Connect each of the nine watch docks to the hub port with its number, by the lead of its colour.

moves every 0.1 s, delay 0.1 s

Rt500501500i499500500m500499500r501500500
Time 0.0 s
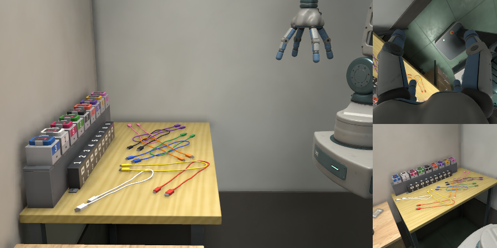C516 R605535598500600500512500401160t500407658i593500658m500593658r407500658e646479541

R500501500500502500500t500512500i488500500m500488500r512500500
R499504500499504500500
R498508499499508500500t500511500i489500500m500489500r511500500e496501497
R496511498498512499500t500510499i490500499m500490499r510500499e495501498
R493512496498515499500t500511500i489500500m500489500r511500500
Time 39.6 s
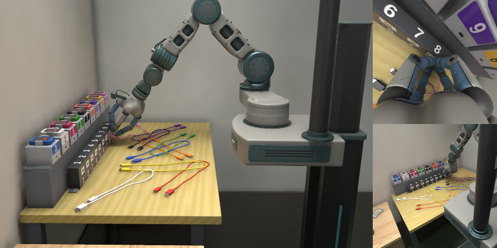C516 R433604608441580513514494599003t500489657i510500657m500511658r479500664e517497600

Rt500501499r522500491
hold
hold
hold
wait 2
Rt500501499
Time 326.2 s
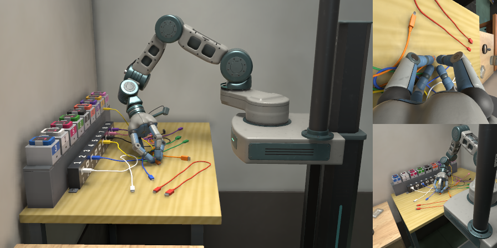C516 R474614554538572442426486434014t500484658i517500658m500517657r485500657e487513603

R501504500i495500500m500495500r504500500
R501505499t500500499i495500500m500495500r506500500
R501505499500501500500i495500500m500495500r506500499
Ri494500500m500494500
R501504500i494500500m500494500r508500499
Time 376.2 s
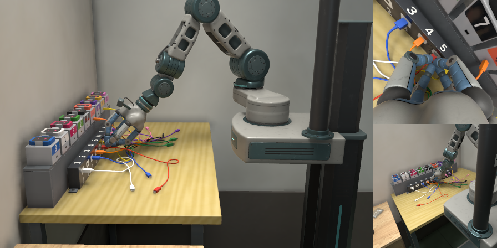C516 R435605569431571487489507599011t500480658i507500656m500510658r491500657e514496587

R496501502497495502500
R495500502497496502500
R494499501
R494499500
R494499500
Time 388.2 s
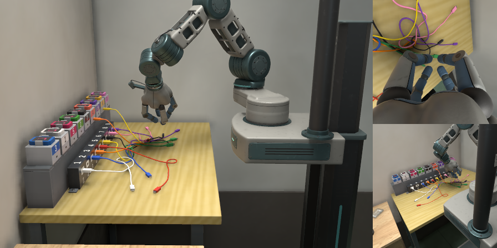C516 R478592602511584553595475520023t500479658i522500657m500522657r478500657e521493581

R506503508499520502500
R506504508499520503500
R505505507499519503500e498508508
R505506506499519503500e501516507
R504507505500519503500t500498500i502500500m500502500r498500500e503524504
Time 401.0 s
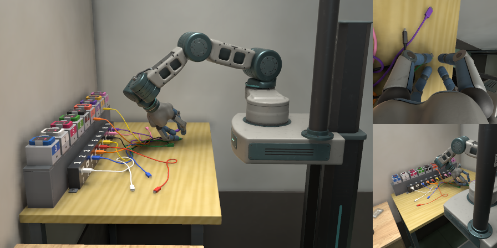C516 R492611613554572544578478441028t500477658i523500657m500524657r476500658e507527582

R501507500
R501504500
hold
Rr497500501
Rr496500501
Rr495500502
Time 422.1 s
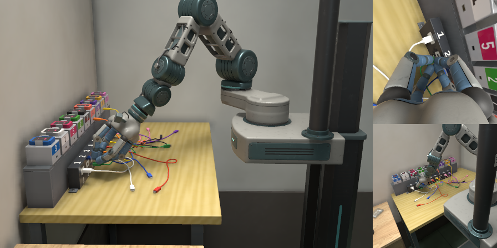C516 R434604529434572478459491591005t500482657i511500658m500506658r487500655e509497565

R495499500
R497500500
R497500500
R496500500
R496500500t500512494i479500488m500481488r512500494
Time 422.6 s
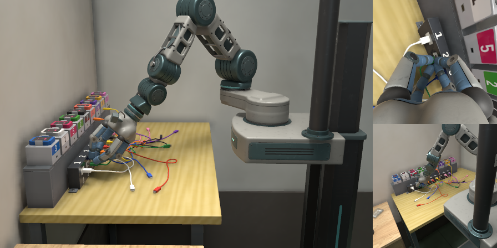C516 R432604529435573478458490590005t500482657i511500658m500506658r487500655e508497566

Rt500515492i476500485m500477485r515500491
R498500500t500517491i473500482m500474482r518500489
Rt500519489i470500479m500471479r522500486
Rt500521488i467500476m500469476r524500484
R498499500500500500500t500523486i464500473m500466473r527500481
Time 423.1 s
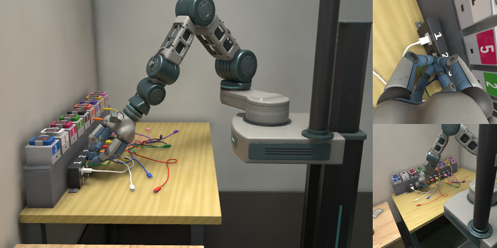C516 R432604529435573478458491590004t500482657i511500658m500505658r487500654e508498566

R497499500501500498500
R496499500502500495500
R496499500
R496499500
hold
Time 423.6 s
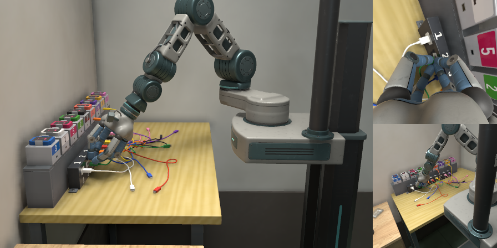C516 R432604529439577479457491590004t500482657i511500658m500505657r488500654e507497566

hold
R497500500498502500500
R497500501496503501500
R498500501497503504500
R499500501499502507500
R499500500501501508500
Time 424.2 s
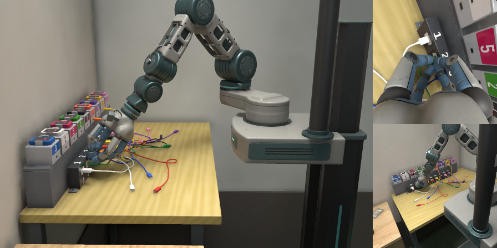C516 R432604529436574478460493592004t500482657i511500658m500505657r488500654e508498565

R498500500501500507500
R498500500501500505500
hold
R497499500
hold
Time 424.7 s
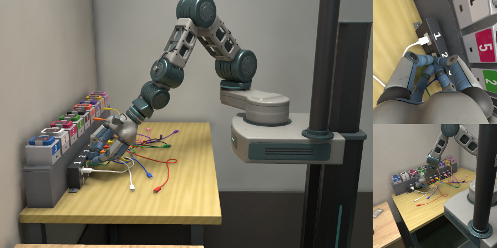C516 R432604529431569479461488591004t500482657i511500658m500505657r488500654e509499563

hold
R497499501499500502500
R497499501498500503500
R497500501498501504500
R497500501499501505500
hold
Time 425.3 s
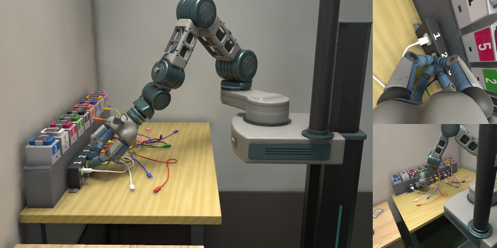C516 R432604529429566478461489592004t500482657i511500658m500505657r488500653e509500562

R496499500
hold
hold
hold
R496499500500501501500
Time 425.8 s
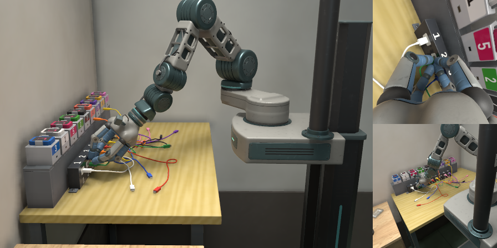C516 R432604529428565478461488592004t500482657i511500658m500505657r488500653e509500562

hold
R495499500500501502500
hold
hold
R498500501500500501500i465500474m500468474r525500483
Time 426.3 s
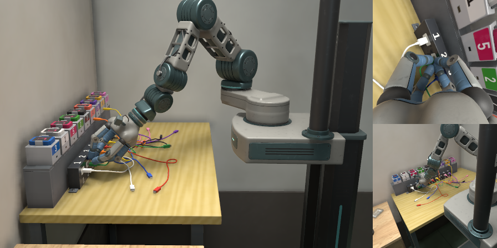C516 R432604529427565478462488592004t500482657i511500658m500505657r488500653e509500562

R500500501500500500500t500517490i475500482m500478482r518500489
R501500500502499500500t500506497i495500494m500499495r503500499
R501500500504499500500t500497500i509500499m500515500r491500504
R503500499508498500500t500496500i511500500m500516501r490500504
R505499498512497499500i509500501
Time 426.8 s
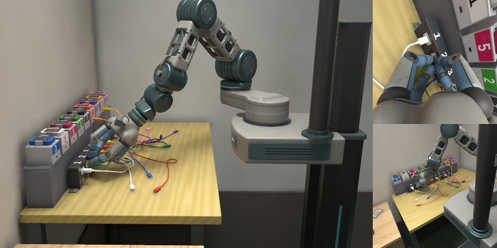C516 R432604529427566481460482590016t500480657i517500657m500515657r483500656e509500561

R506500496515496499500
R505501495515497499500
R504503494515497500500e503506483
R502504495515496500500
R501505496515496499500
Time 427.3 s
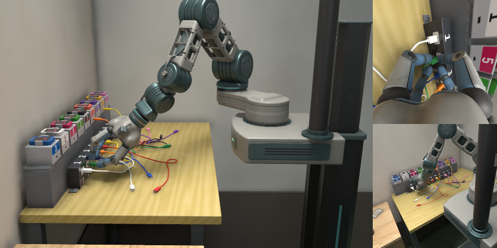C516 R435606527429570494454460579025t500478657i522500658m500522658r478500657e511501553

R499504497514497499500
R499503498509498500500
hold
hold
hold
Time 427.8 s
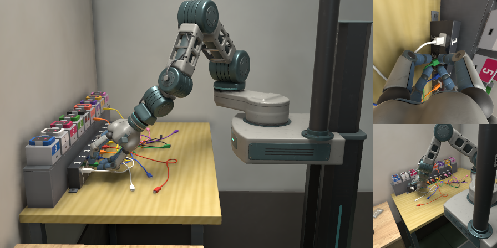C516 R435607526429571501451450571025t500478657i522500658m500522658r478500657e510502549

R502501501500497500500t500505500i495500500m500494500r504500500
R503501503500495500500
R502500503499496500500t500505500i495500500r504500500
R500500501t500505500i495500500m500495500r504500501
Rt500501500i499500499m500498499r501500500
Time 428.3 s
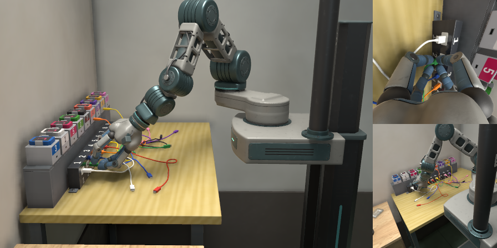C516 R435607527429571497448450569014t500483657i517500658m500516658r483500657e510501551

Rt500509496i486500493m500486493r513500494
R498498499500503500500t500511494i482500490m500482490r517500490
R496497497500505500500t500512494i482500491m500482490r518500490
R495498497501504500500t500512494i483500491m500482490r519500490
R493499499t500512494i483500491r519500490
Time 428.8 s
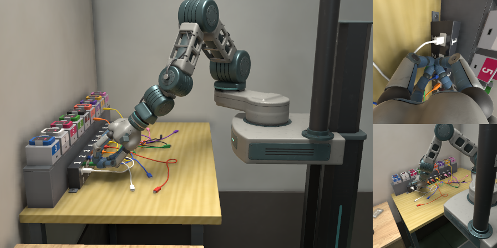C516 R435606526429571501451450571004t500487656i510500655m500510655r487500656e510502549

R492500501
R491501501t500511494i485500491m500484490r517500490
R490501501i486500491m500485491
R489501501t500510495i486500492r516500491
hold
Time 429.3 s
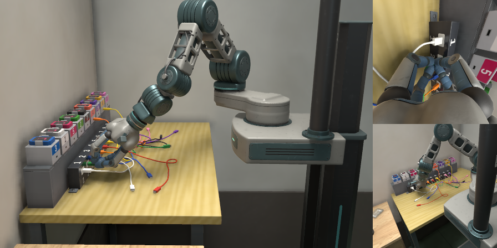C516 R434606526430571501451450571004t500487656i510500655m500510655r487500656e509502549

R493501501i487500492m500486492r515500491
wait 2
R497501501
R500500501t500510495i487500493r515500492
R501500501t500505497i493500496m500492495r509500495
Rt500497500i504500500m500504500r499500499
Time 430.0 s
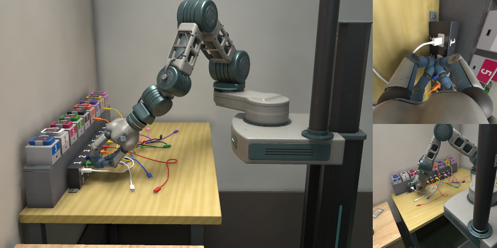C516 R434606526429571501451450571004t500486656i510500655m500510655r487500656e509502549

Rt500492501i511500502m500512502r491500501
Rt500491501i512500502m500512502r490500501
Rt500492502i509500502r490500502
Rt500497501r492500502
hold
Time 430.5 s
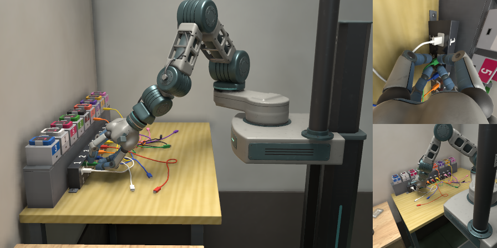C516 R434606526429571501451450571026t500477658i522500657m500522657r477500657e509502549

Rr495500501
Rt500501500r496500501
R501500500
hold
R501499500r498500501
R503497500
R506495500r499500501
R511492500
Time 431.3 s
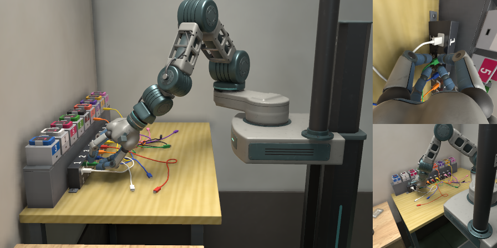C516 R435605526429571501451450571026t500477658i522500657m500522657r475500658e511501550

R514490499r500500501
R515487499
R515487500r502500499
R513489500
R510492499r502500499
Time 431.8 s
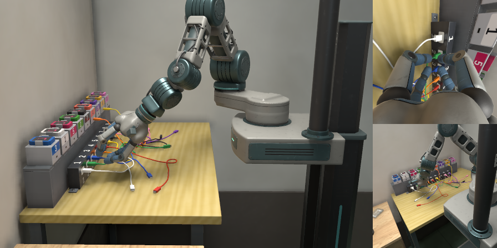C516 R442599526429571501451450571026t500478658i522500657m500522657r476500658e517496552

R506497499
R502499500
hold
hold
R503498501499503499500t500503499i497500499m500497499r503500499
R507497503499506499500t500507497i490500496m500490496r510500496
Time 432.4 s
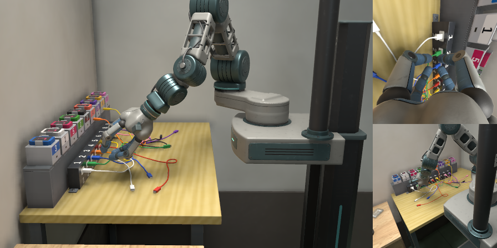C516 R444598526429571502451450572026t500478658i522500657m500522657r477500658e518495553

R511495507498509499500t500503499i496500499m500496499r504500499
R514494513497512498500t500507497i490500496m500490496r510500496
R516493521497516497500t500500501i501500500m500500501r500500501
R516493527497518497500t500504498i494500497m500493497r507500497
R516494530496519498500t500496502i506500503m500506503r495500503
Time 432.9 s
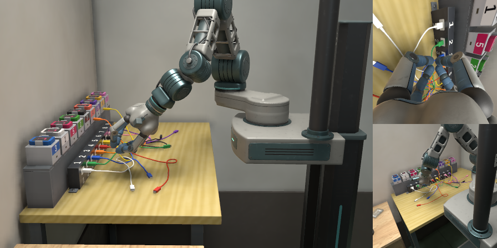C516 R451595534434574513466455583011t500484656i514500654m500514655r485500655e523492556

R515495533496519498500
R515496534496519498500
R514496535496519498500
R513496536496519499500
R512497536496519499500
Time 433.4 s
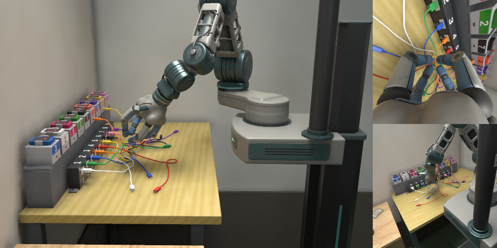C516 R459593552443577528495463593019t500481657i519500657m500519657r481500657e526488564

R512498536496519499500
R513498537496519499500
R512498536496519500500
R512499536496518500500
R511500536495518501500e509499518
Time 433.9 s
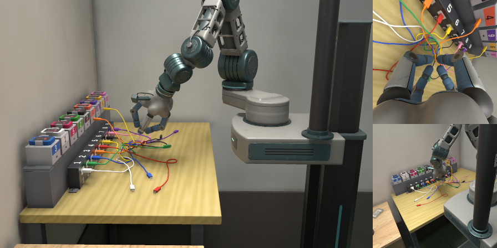C516 R466592571456580539527470591019t500481657i519500657m500519657r481500657e529486573

R511500536495519501500
R511500535496519501500
R509501534496518501500
R509502534496518502500
R510502534496519502500
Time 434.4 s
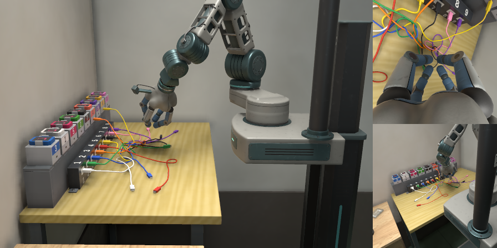C516 R471592590468583545557479579019t500481657i519500657m500519657r481500657e532485581

R509503532496519502500
R508504531496519502500
R508505530497518503500
R507507527497518503500t500498500i502500500m500502500r497500500
R505509523497517503500
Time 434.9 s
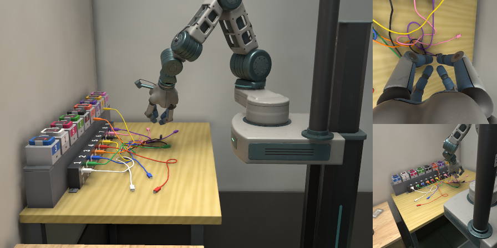C516 R476594607481586548582487556019t500481657i519500657m500519657r481500657e531486587

R504509519498516503500
R503509512498513503500r499500500
R502509507498510502500
R500507503499507501500
R500505501500504501500
